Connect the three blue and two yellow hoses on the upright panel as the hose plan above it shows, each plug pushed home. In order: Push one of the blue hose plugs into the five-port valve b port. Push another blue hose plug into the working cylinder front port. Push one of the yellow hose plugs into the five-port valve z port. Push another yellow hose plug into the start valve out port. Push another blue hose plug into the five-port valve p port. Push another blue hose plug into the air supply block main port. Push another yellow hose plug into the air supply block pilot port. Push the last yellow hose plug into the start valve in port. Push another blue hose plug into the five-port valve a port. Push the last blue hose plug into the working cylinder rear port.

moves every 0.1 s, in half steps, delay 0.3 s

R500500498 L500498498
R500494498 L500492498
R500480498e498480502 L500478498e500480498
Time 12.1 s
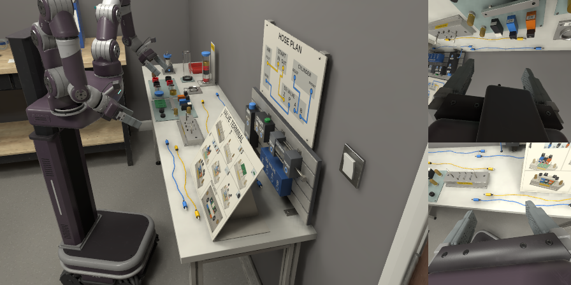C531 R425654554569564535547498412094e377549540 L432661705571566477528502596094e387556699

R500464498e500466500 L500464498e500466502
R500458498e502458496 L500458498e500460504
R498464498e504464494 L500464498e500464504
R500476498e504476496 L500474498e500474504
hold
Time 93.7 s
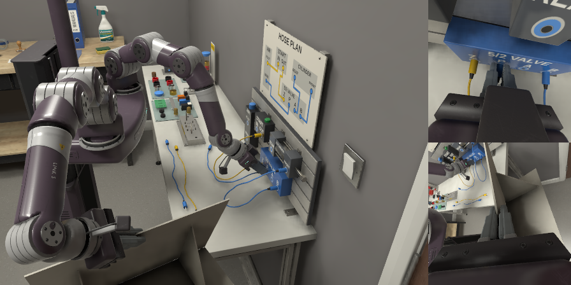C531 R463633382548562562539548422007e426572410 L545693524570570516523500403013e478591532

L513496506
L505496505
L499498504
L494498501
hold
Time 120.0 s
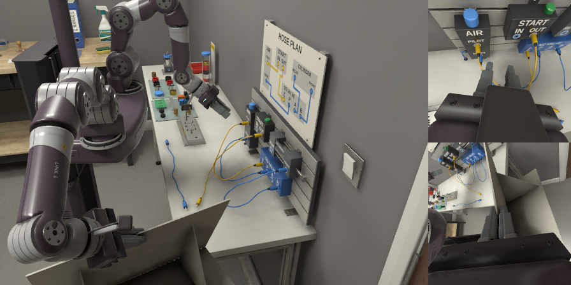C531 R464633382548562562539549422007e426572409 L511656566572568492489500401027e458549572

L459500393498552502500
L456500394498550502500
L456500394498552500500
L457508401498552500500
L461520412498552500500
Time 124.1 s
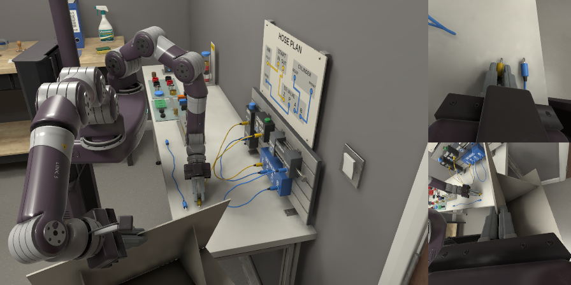C531 R464633382548562562539549422007e426572409 L485707498508568427401500490013e478598542

hold
hold
hold
hold
hold
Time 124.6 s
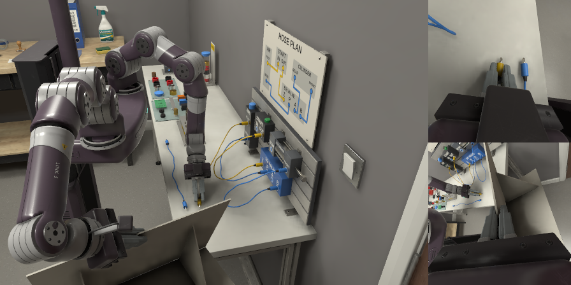C531 R464633382548562562539549422007e426572409 L485707498508568427401500490013e478598542

L498478502
L498452502
L500424502
L502410502500498500500
L505406507500484500500
L510410510498468500500
L514412515498458500500
L517410519498452500500
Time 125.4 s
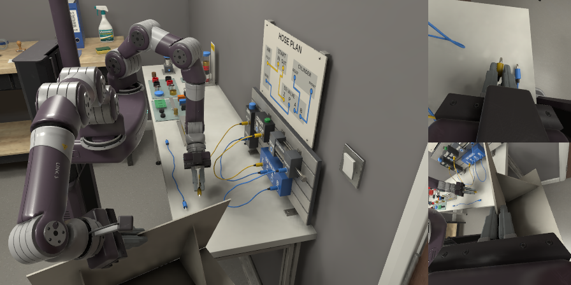C531 R464633382548562562539549422007e426572409 L486693498509568428401501489013e475584543

L518414522500450500500
L521420528500450500500
L526430537498450500500
L532442547498450500500
L538458558500450500500
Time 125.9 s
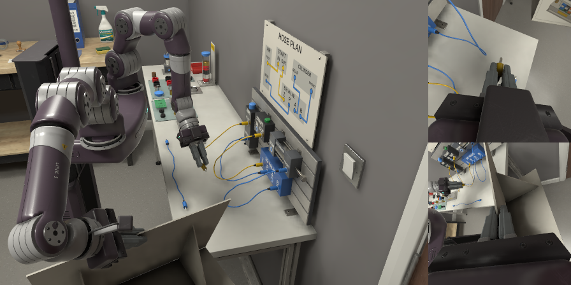C531 R464633382548562562539549422007e426572409 L490669502535568436412501452013e462561545

L545472567500448500500
L551484576500448500500
L552494583502450500500
L553498587502448498500
L553498589500448498500
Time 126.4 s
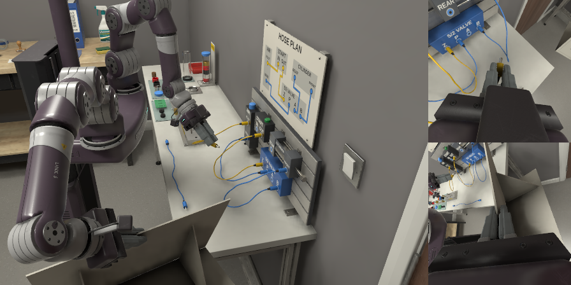C531 R464633382548562562539549422007e426572409 L499656515560568458442500418013e451549549

L548500584500448500500
L544504581500448500500
L543512577502450498500
L542522573502456498500
L538536558500462500500
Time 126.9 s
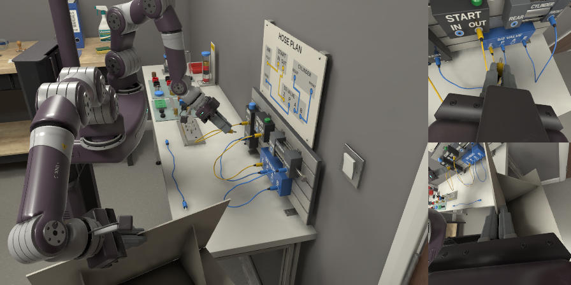C531 R464633382548562562539549422007e426572409 L513655537572568489485500401013e455549552

L535542543500470500500
L536534527
L534522516500494498500
L521510510
hold
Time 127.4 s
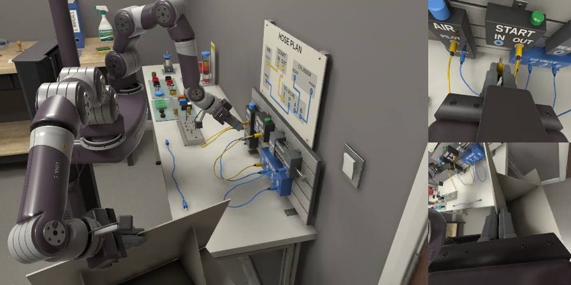C531 R464633382548562562539549421007e426572409 L524663553571568516522500402013e465557552

hold
hold
hold
hold
L509498506500502500500
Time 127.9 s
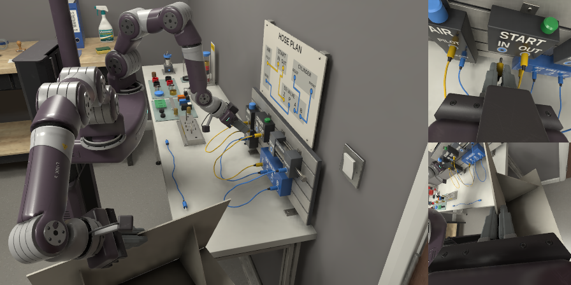C531 R464633382548562562539549422007e426572409 L529666555571568518524500403013e468560552

L519496510
L519496510
L515496507
L513498504
L511498506
L513498504
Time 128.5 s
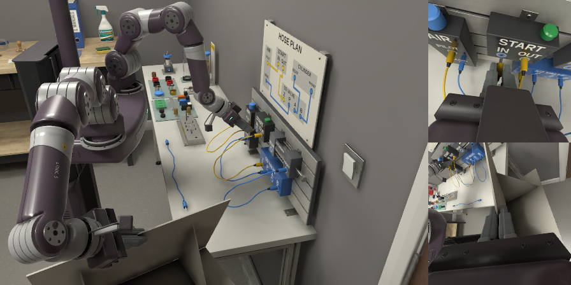C531 R464633382548562562539549422007e426572409 L532665556571568518523501403013e470561553

L517498505
hold
hold
hold
hold
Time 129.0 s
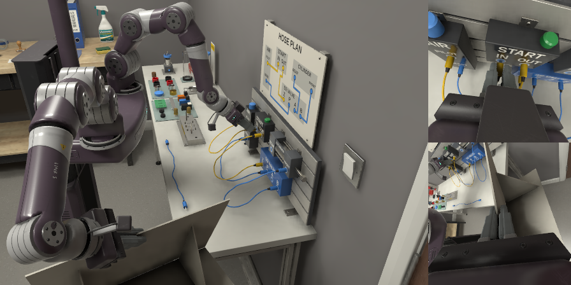C531 R463633382548562562539549422007e426572409 L535665556571568518524501403013e471561554

L515498507498500498500
L523496508
L527496509
L531496510
L523496508
L523496508
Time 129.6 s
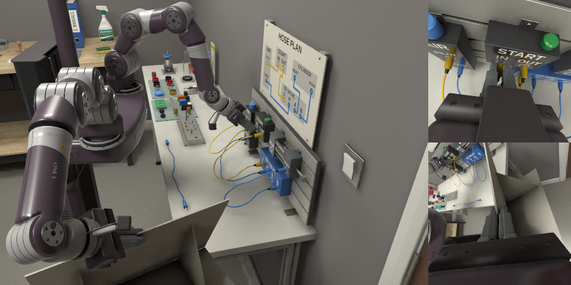C531 R463633382548562562539548422007e426572409 L536665556570569517523500403013e471561555

hold
hold
L515496507
L508498503
L500498502
L494498501
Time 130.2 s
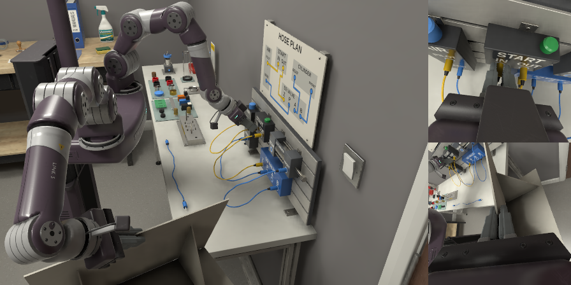C531 R463633382548562562539548422007e426572410 L537665557570570516523500403013e472561556

hold
L494500501500500500500
hold
hold
L496500501500500502513
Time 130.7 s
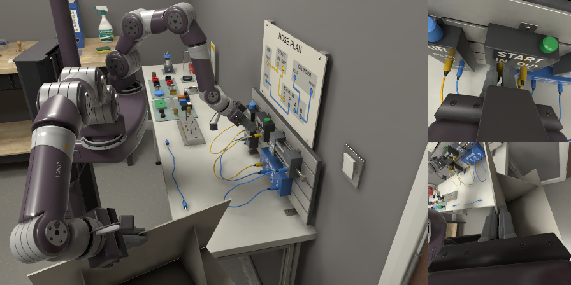C531 R464633382548562562539549422007e426572409 L537665556571568517524500403013e471561555

L500500502
hold
hold
hold
hold
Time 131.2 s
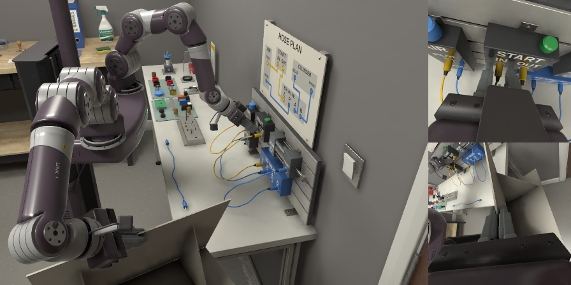C531 R464634382548562562539549422007e426572409 L537665556571568517524500403026e471561555

hold
hold
hold
L495498503
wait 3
L482482499
L463466491500502498500
L446460482500510498500
L436462474500520500500
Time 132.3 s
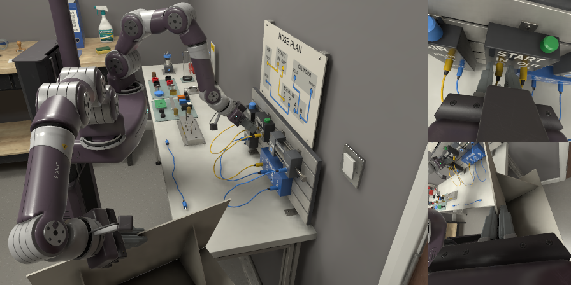C531 R464633382548562562539549422007e426572409 L536665556571568517524500403026e471561555

L430470463500530500500
L426480450500538500500
L428490440500544500500e464478497
L432496437500548502500e472486497
L433498433500550502500e476490496
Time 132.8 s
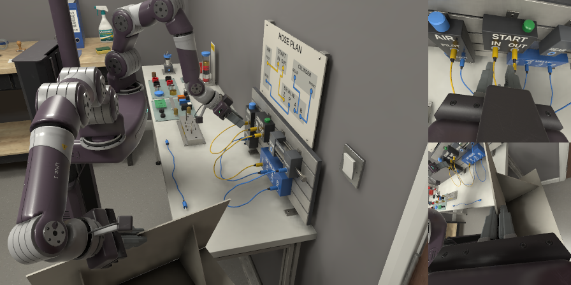C531 R464633382548562562539549422007e426572409 L522656550573568508510500401026e460551555

L428500428500550500500e477494492
L428506428498550500500e484502487
L429514432498550500500e495510485
L432526439500552502500
L437540444500552502500
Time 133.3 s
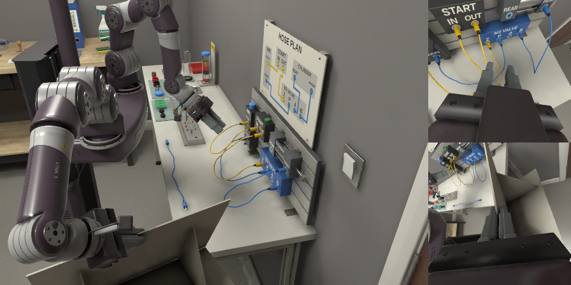C531 R464633382548562562539549422007e426572409 L504655533570568477468501405026e452548553

L444556451498552502500
L449568456498552500500
L450576460498550500500
L450580464500550502500
L451582469500550502500
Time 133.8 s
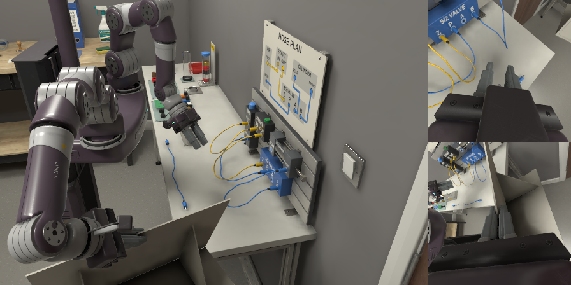C531 R464633382548562562539548422007e426572409 L487664517552568449430501429026e455555548

L454578473500548500500
L461562479498538500500
L472544485498528502500
L485520493
L494506501500504500500
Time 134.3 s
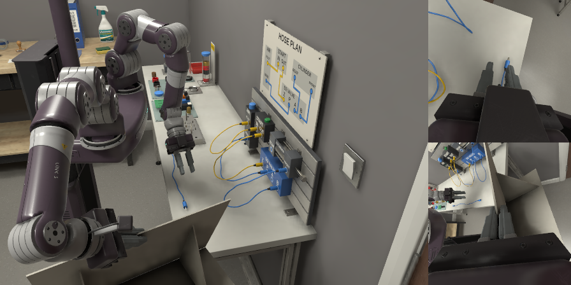C531 R464633382548562562539549422007e426572409 L474685507525569432406501466026e467577543

hold
hold
hold
hold
L500498502
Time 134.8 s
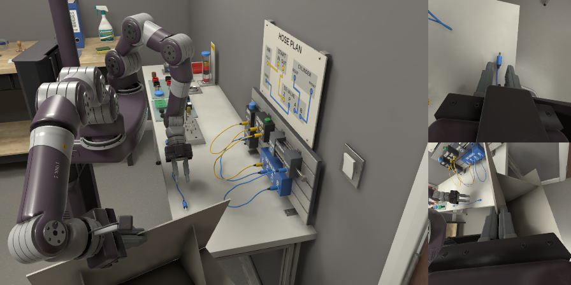C531 R464633382548562562539549422007e426572409 L471691505516568429402500478026e469583543

L500498500
hold
L500498502
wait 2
L501514486
L504528468500498500500
L503538460
L505540464500496498500
L502538476
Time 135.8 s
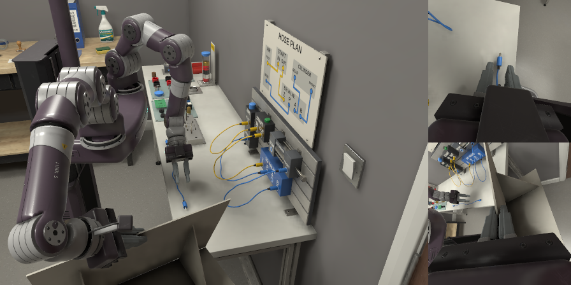C531 R464633382548562562539548421007e426572409 L471692503516568429402500478026e469584541

L500532488
L498518498
L500506502
L500500502
hold
